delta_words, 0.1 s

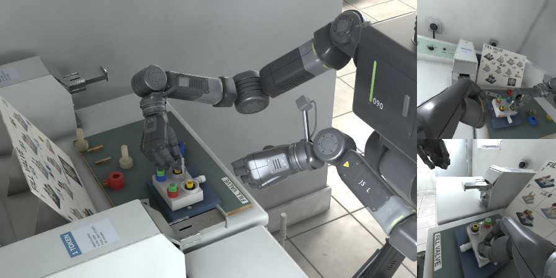R -109 1058 1343, 45 88 -17, -31 -2 -95, 0, tips 19 40 124, 17 51 124, 6 44 67, -10 42 60, -21 41 54. L 45 926 1183, -43 57 69, 85 0 53, 6, tips 15 -31 124, 15 -63 126, 6 -43 74, -10 -40 66, -21 -39 59. Base. Camera 1141, -2 59 81, 100 3 0

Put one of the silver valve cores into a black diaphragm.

R right 1 down 10 away 2 tipaway 1t497505498i500498500m500501498r500501498l500501498 L left 1 tipaway 0 open 1t500500500i500500499m500500500r500500500l500500500 B500500500
